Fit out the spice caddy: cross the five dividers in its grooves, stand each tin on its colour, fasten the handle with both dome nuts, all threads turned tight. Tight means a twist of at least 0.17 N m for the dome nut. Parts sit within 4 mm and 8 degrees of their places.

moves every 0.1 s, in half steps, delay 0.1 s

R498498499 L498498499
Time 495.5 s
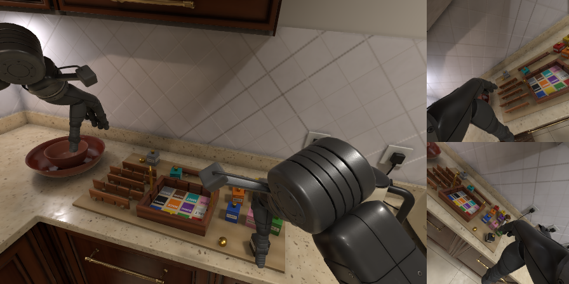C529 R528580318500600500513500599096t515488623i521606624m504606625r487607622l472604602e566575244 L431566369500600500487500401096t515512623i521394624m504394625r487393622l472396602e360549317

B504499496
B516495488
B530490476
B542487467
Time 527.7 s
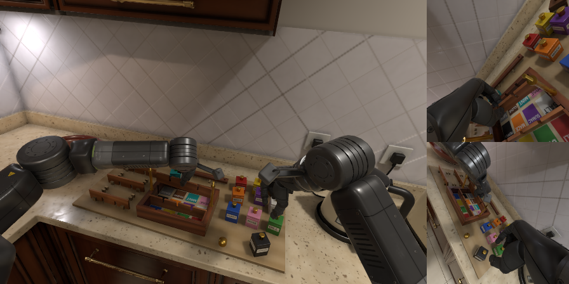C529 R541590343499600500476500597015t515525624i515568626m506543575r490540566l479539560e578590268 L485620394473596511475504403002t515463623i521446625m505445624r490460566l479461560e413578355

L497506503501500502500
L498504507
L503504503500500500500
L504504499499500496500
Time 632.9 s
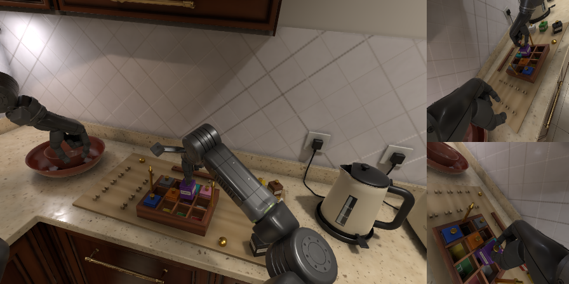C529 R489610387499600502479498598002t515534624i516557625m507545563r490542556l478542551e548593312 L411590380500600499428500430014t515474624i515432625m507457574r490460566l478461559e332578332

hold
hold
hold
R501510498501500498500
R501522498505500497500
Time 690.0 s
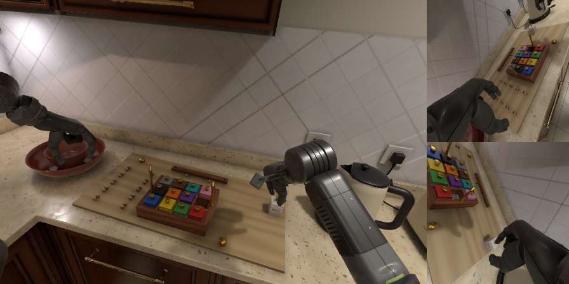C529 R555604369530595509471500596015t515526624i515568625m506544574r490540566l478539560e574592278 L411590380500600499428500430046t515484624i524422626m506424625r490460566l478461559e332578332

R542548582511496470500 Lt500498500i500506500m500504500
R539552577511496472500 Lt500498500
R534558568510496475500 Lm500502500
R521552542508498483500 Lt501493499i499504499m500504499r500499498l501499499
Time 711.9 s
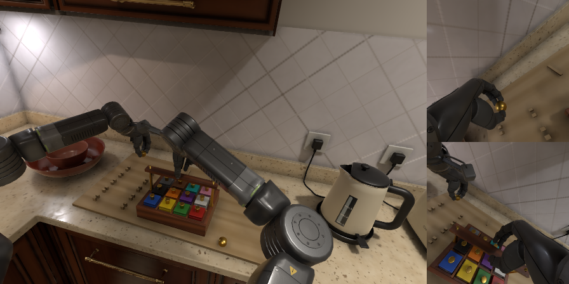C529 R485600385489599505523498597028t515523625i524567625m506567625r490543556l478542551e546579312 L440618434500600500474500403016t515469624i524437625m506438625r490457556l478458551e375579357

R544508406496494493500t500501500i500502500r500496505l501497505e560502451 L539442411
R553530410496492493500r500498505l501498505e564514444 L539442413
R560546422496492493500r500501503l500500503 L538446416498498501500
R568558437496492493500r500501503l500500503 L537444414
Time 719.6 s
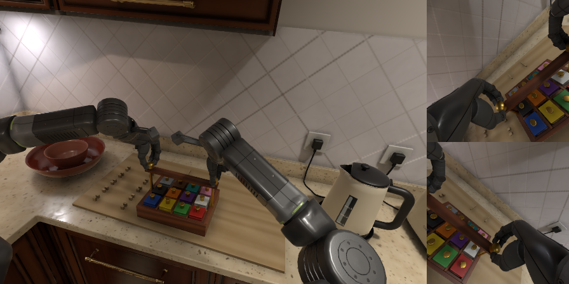C529 R510603381500600500534500594015t515532624i524563625m506561625r490542556l478542551e553579305 L457604396500600500448500415016t516469624i524438626m506439625r490457556l478458551e369573354

R499500498500556500500 L498504499500596500500
R499500498500524500500 L497504497500596500500e504536509
Re495494503 L499504496500596500500
L499504498500598500500
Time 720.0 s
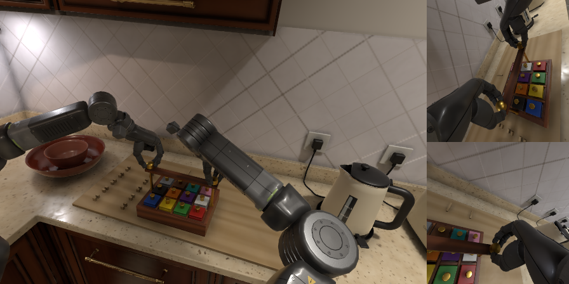C529 R510604381500600500563500578015t514531624i524563625m506561625r490542556l478542551e549578309 L457604396500600500406500465016t517469624i524437625m506439625r490457556l478458551e370580356

L498502499500598500500
L497504497500592500500
L497504497498562501500t500486496i497514496
hold
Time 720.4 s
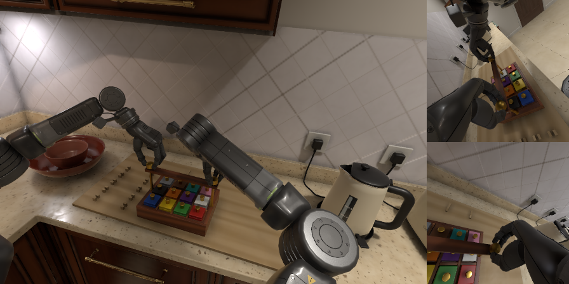C529 R510603381500600500563500578015t514531624i524563625m506561625r490542556l478542551e549577309 L458604396501600501404501527016t516468624i524437626m506439625r490457556l478458551e383583358

hold
L495502497
hold
R499500498500498500500t501507498i499496499m500497499 Lt501493498i499506498m500503499
R499498498500494500500t500501500i500500501m500500501 L498500499501496502500t501500500i500501500m500501500
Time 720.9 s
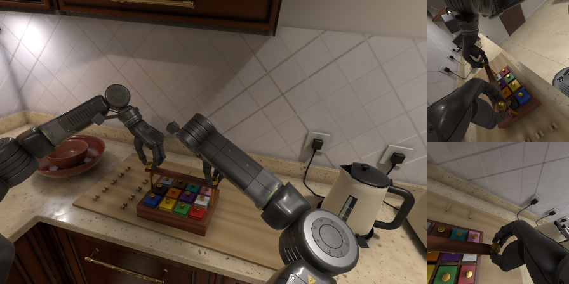C529 R510603381500600500563500578016t514531624i524563625m506561625r490542556l478542551e549577309 L458604396501600500405501532016t515469624i523437626m506439625r490457556l478458551e383583358

R499498496500486500500t500499500i500501500m500501500 L499498498500484500500t500501500i500499500m500499500
R497496495500474500500t500499500i500502500m500502500 L499496498500472500500t500502500i500499500m500498500
R497496497500448500500t500498499i500502499m500502499 L499496498500450500500i500498500m500497500e455494493
R497496497501418502500t500498500m500502500 L499496496501420502500t500502500i500497500m500497500
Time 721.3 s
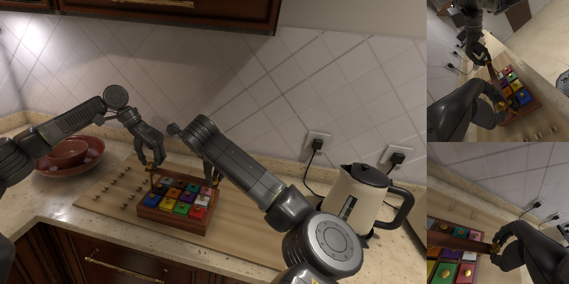C529 R509603381500600499552500586020t515530624i524565625m505564625r490542556l478542551e552578306 L458604397500600500402500519020t515471624i523435626m506436625r490457556l478458551e378582358

R499498496501398502500e546530461 L498496494502400499500t500502500
R501496496502392501500 L500494494502394499500
R501496498502390501500m500500499 L501496496499394498500t500501500i500499500m500498500r500501502l500501501
R501502498501392502500 L501502498499394498500r500502506l500502505
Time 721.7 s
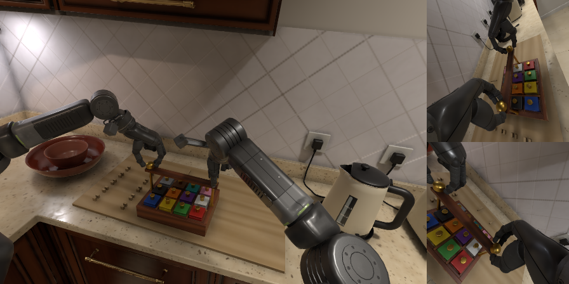C529 R509603380500600500475501597024t514528624i524566625m505567625r490542556l478542551e560585300 L458603396499600500416499445025t515473624i523432626m506434625r490457556l478459551e368576354

R502498499500390500500 L502498499499392498500t500501500i500500499r500502504l500501504
R500498500500390500500 L501498498500392500500r500503504l501502504
R500496500502388501500m500499500 L501498498500390500500r500502504l501501504e570452500
R499498498501388502500 L501498498501390502500l501501504
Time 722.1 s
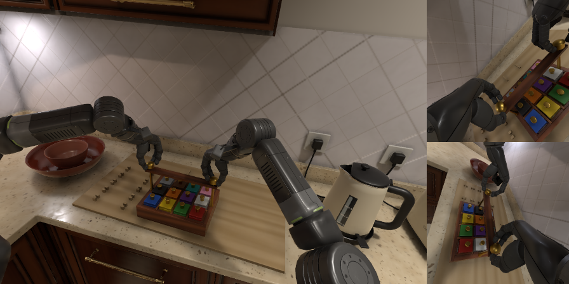C529 R510603381500600499421501561023t514528624i524566625m505566624r490542556l478542551e554589306 L458604396500600500467500406026t515474624i523432625m506432625r490460561l478461556e375567353

R499498498502402501500 L499496498501404502500
R498496499502442499500m500500501 L499496496501442502500r500500502
Rt500499500m500502500r500499502l500499501 Ll500500501
R499496496499498498500i500501500m501502500r500498506l501498505 Lr500499501
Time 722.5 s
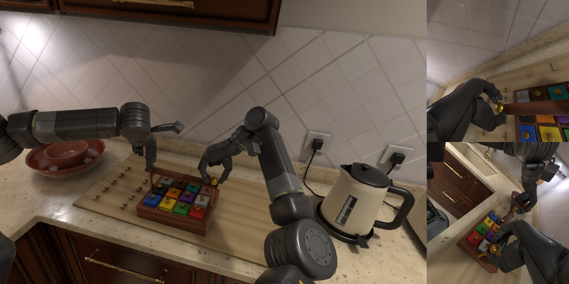C529 R510603381499600500401499511023t514528624i524566625m505565625r490542556l478542551e545587313 L458604396500600501520501402027t515474624i523432625m506432625r490461565l479461559e386563353

Ri500501500m501502500l500499504 Lr500499501
Rt501499501i500501501l500499503
Rr500500502l500500502
Rr500500502
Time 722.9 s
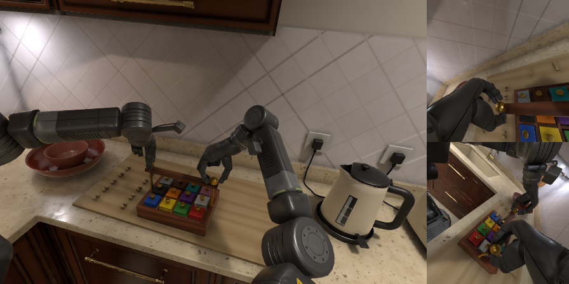C529 R510603381499600500401500511026t515526624i524567625m506567625r490540562l478540555e545587314 L458603396499600500520501402027t515474624i523432625m506432625r490460566l479461560e386563353

Ri499500500r500500502
R497498497r500500502l500500502 L501498496
Rr500500502
Rr500500502
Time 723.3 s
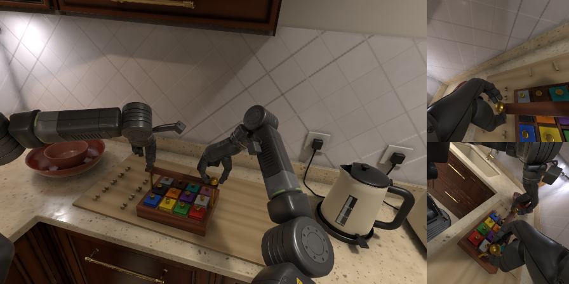C529 R510603381500600500401500511026t515526625i523567625m506568625r490540565l478540558e545587313 L458603396499600500520500402027t515474624i523432625m506432625r490460566l479461560e386563353

Rl501500501
hold
Rt500503499i500499500m500499500l501499501 Lm500501500
R499498498t500507499i500495500m500496500 L498498499499500498500t500496500i500504500m500504500
R500498500502502499500t500506500 L499498498499502498500
R500498500i500495500m500496500 Lm500505500
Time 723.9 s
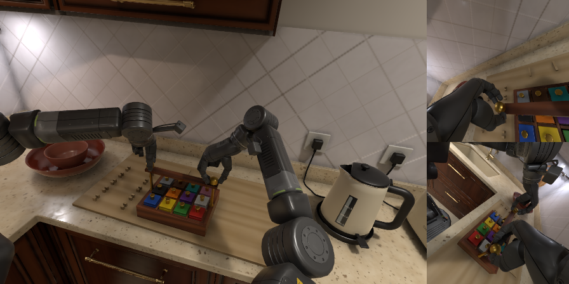C529 R510603381500600500401500511020t515530624i523564626m506565625r490540566l479539559e545587313 L458603396500600500520500402022t515472624i523435625m506435625r490460566l479461560e386564353

R500498500501504498500t500501500i500499500m500499500 L499498496500504500500t500497500i500504500m501500500
R502498499499504498500t501509497i499495499m500497499r500500498l500500499 L499498496500506500500t500502501
R501498498500508500500t501517494i499492497m500494497r500500497l500500497 L499498496500508500500t500502500i500504500
R499498498500518500500t502519493i499489496m499492497l501500497 L499498498500518500500t501496499i500502499m499504499
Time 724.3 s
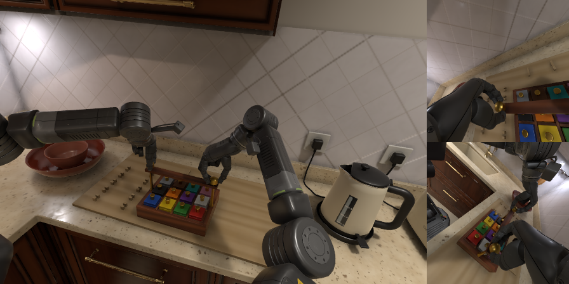C529 R510603381500600500401500514017t515531624i524564626m507564625r490540564l479539558e546587313 L458603396500600500516500401021t515472625i524438625m507434626r490460566l479461560e385564353

R499498496500534500500r500500497e529506478 L499498498500532500500t501487496i499505498m499508497r500500497l500499498
R499498496500562500500t502514496i498490497m499493498r500500497l501501498 L497498497500560500500t502480494i499508497m499511496l501500497e450514499
R499496496500588500500t502512497i498491498m500495499l500500498 L497498497499584498500t501486496i499505498m500507497r500500497l501500497
R499496496500604500500t502514496i498490497m500494498r500500497l500500498 L495496497499600498500t500488497r500500497l501499497
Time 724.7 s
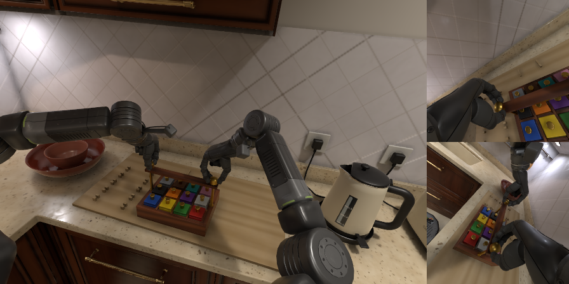C529 R510603381501600499419501559016t515532624i524564626m506563625r490540561l479539555e554588306 L458604396500600499470499405015t516468624i523439624m506437625r490460563l479461557e376567353

R499498496502608499500t503517494i498489496m500493497l500500498e542486456 L496498499499604498500t499486496i499506498m500508497r500500497l501500497
R498498499502610499500t503519493i498488496m500492496r500501497l500501498 L496498501502604499500t499485495i499508498m500509497r500500497l500500498e461542502
R498498499500610500500m500492497l500501498 L498496501501604498500t499484495r500500497l500500498
R498496499501610502500r500501498 L498496501499606498500l500500498
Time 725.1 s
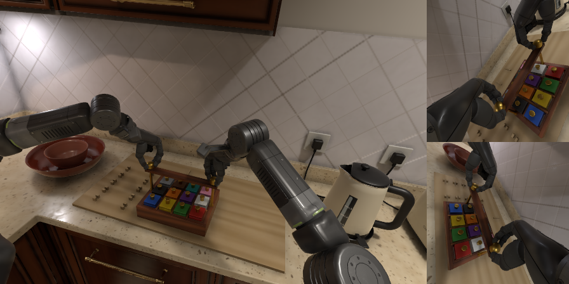C529 R510603381501600499473501596015t515532624i524563625m506562624r490540558l479540553e560584300 L458604395499600500419499441015t517468624i524439625m507437625r491460559l479461554e368575354

R498498499500608500500r500501498l500501499 L499498502499604498500t499483494m499509496r500499498l500499498
R498498501500610500500 L499498502500604500500
R498496501500606500500 L499498502499602498500
R500496500500574500500m500493497r499502499l500501499 L501496502499572498500t498483494r499499499l500499499
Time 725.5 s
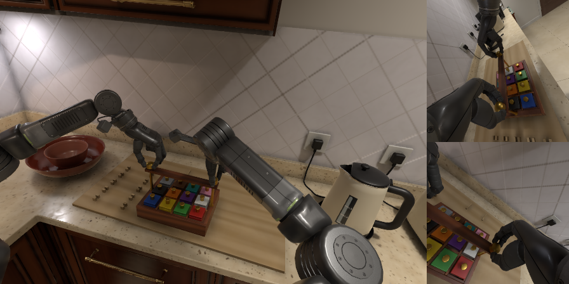C529 R510603381500600500546500589016t515532624i524563625m506562625r490541556l478541552e553578306 L458604396500600500400500509015t517468624i524439625m506437625r491459558l479460552e377582357

R500496500499536498500 L502498501499534498500
L502498499
R499498498500500500500 Lt496483494m500508497r500499499l500499499
Rt504518495i498490497m500494498
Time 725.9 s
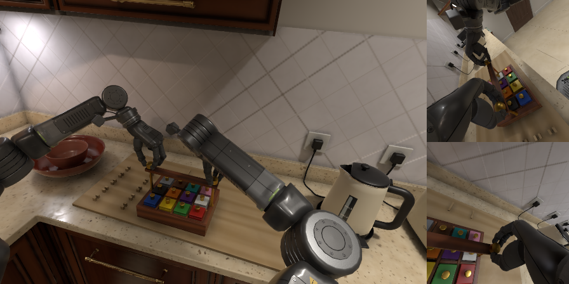C529 R510603381500600500559500581016t514532624i524563625m506562625r490543556l478542551e550577308 L458604396501600500403501524015t517468624i524439625m506437625r490458557l478459551e381583358

Rt504515496i498491498m500496499
R499496498500498500500t502509498i499495499m500497499 Lt498490497i499504499m500505498
R499498498500496500500t500502499i500499499m500499499 L501496502500494500500t500498500i500501500m500501500
R499498498500488500500t500499500i500500499m500500499 L500498500498486501500t500501500i500499500m500499500e489492499
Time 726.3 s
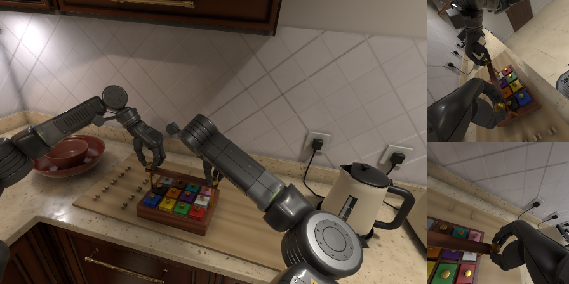C529 R510603381500600500558500582017t515531624i524563626m506562625r490543556l478542551e550577308 L458604396501600499403501523016t517469624i524439625m506437625r490458556l478458551e381583358

R499498496500474500500i500501500m500501500e515498488 L500498500500474500500t500501500i500498500m500498500
R499498496500454500500t500499500i500502500m500502500 L498498499501454502500t500501500i500498500m500498500
R498496494501426502500t500498499i500503500m500503500 L497496497501426502500t500502500i500498500m500497500
R498500494499402502500t500497500i500503500m500504500 L498498494500406500500i500498500
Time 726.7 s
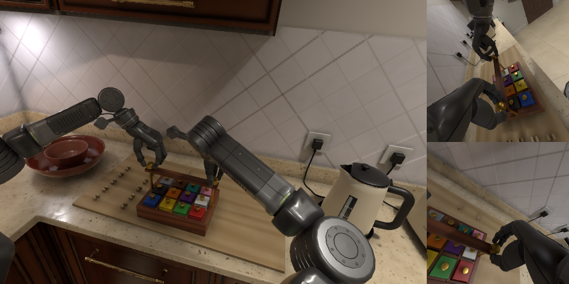C529 R509603381500600500530500595021t515529624i524566625m506565625r490543556l478542551e555579303 L458604396500600499400499492021t518471624i524436625m506434625r490458556l478458551e373581356

R501498496500392500500t500498500 L501498496500398500500
R501498498500392500500t500499500i500501500 L501498496499396498500i499499499
R502498499501392502500r500499501l500499501 L501498498499394498500t499501500i500498500r500501502l500501501e501450487
R502498499501390502500t500499500r500499502 L501496498500394500500t498501500i500498500m500499500r500502506l501502505
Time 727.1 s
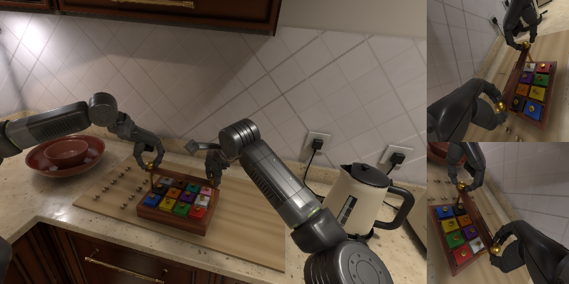C529 R510603381501600499456501590026t514527624i524568625m506568625r490543556l478542551e560586300 L458604396501600499431500428024t517473624i524434625m506433625r490458556l478458551e368573353

R500498500501390502500r500497503l501497503 L501496498500394500500l500502504
R500498500502390499500r500499506l501498505e453502548 L501496498500394500500i500499500l501502504
R500500500502388499500r500499504l501499503 L499498498500394500500t499501500r500500502l500501504
R499498498502406499500t501500500r500500503l500500502 L499498498501410502500r500500502l501501504
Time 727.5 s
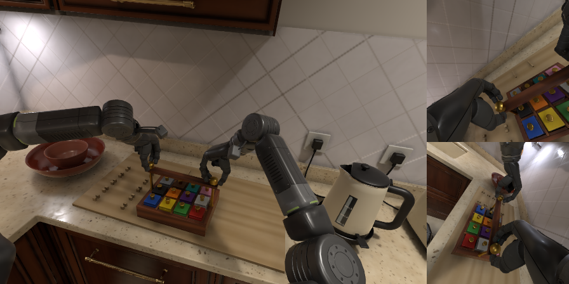C529 R510603381500600500406500534027t514526624i524568625m506568625r490541561l478539555e551587309 L458603396502600500497500400026t516474624i524432625m506432625r490460562l479461556e379565353

R497498497501444502500r500500502l500500502 L499498496501446502500r500500502l500500503
Rr500500502 Lr500500502
Rr500500502 Lr500500502
Rr500500502l501500502 Lr500500502
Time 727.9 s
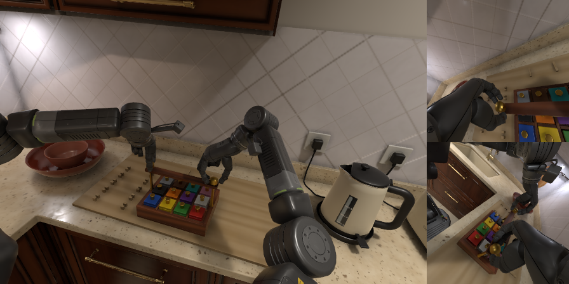C529 R510603381499600500401499510027t515526624i524568625m506568625r490540564l478539557e546586313 L458603396501600501520500402027t515474624i524432625m506432625r490460565l478461559e385563353

Rt500501500i499498500m500499500r500500503l501500502 Lt500499500i500501500m500502500
R499498498499502498500t500504500i499495500m500496500r500500502 Lt500495500i500504500m500505500
L499500498501502502500
R498498499499502498500t500504500i500495500m500496500 Lt500496500i500504500m500505500
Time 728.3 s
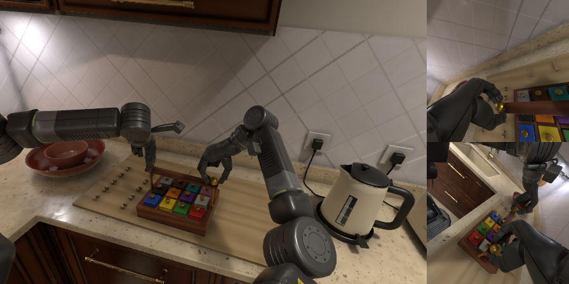C529 R510603381500600500401500511020t515529624i523564625m506565625r490540566l479539559e546586313 L458604396500600500520500402021t515471624i524435625m506436625r490460566l478461559e385563353

R499498498499504498500t500504500i500495500m500499500 L499498496500504500500t500499500i500505500m500500499
R499498498500506500500t500499500i500499500 L501498496500504500500t500495499i499502500m500503499r500500499
R499498498500508500500t500506498i500498499m500497499r500500499 L501498496500508500500t501487496i499506498m500506497r500500497l501499498
R499498498500518500500t501514496i499494498m500493498r500500497l500500498 L501498496500520500500t501485495i498507497m500508497e485498498
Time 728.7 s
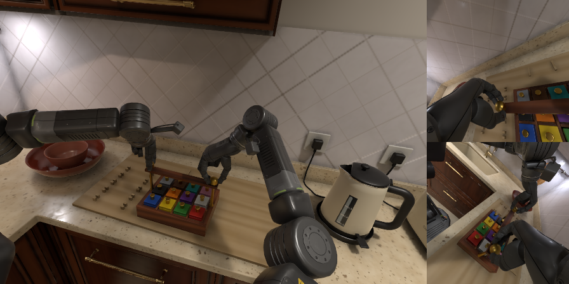C529 R510603381500600499401501515019t515529624i524562626m506564625r490540566l479539559e546586313 L458604396500600501517501401018t515469624i524436626m506436625r490460565l479461559e385563353

R499498498500534500500t501517495i499492497m500492497l501500497 L499498496500534500500t501489496r500500497l501499497
R499498496502562499500i499492497m500492497r500500497e547506465 L499496496500560500500t501490497i499506498r500500497
R499498496502588499500t501517495m499491497r500500497l501501497 L499496496498584501500t501489497i499507498r500500497l500500498
R499498496500604500500i498492498 L499496496498600499500t501487496i499508498m499508497r500500497l500500498
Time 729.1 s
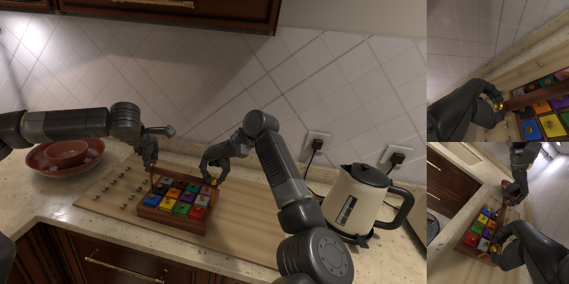C529 R510603381501600499415501552016t515531624i524561625m506564625r490540562l479539556e555588306 L458604395499600500478500403017t516468624i524436625m506437625r490460561l479460556e376566353

R499498496500606500500t502519494i498491497m499490496r500500497l500500498 L499496496499602498500t501486496m499509497r500500497l500500498
R499498498500608500500t503518494r500500497l500500498 L499496498499604498500t501484495i498509497m500510496l500499498
R499498498500608500500l500500498e507466486 L499496498499604498500r500499497l500499498e485540506
R501498496500610500500r500501497l500501498 L499496498499604498500l500499498
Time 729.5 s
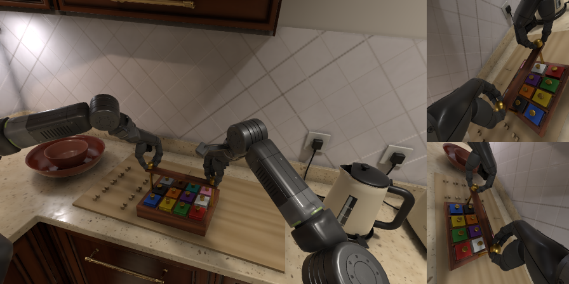C529 R509603381500600499473501596015t515531624i524561625m506563625r490540559l479540553e560584300 L458604396500600499419499441016t516468624i524437625m506437625r490460558l479459553e368575354

R501498496500608500500 L499496498502604499500l500499498
R499498496500610500500 L501496498502606499500r499499499
R499496496500606500500r500501499l500501499 L501496498500602500500
R499496496500576500500e457474532 L501496496499572498500
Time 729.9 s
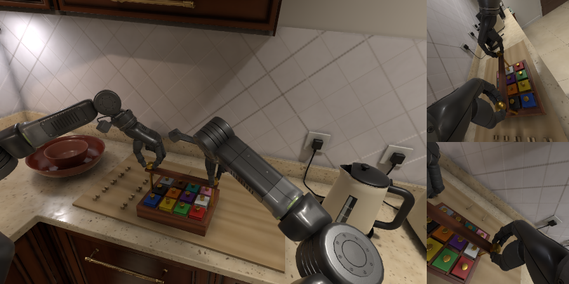C529 R509603381500600499546501589015t515532624i524561625m506563625r490541557l478541552e553577305 L458604396500600500400500509016t517468624i524437625m506437625r490458556l478458551e377582357

R501496496500534500500 L501496496500534500500t499484495m500508497r500498499
R500496494500508500500r499501499
Lt498486495i499506498m500507497
hold
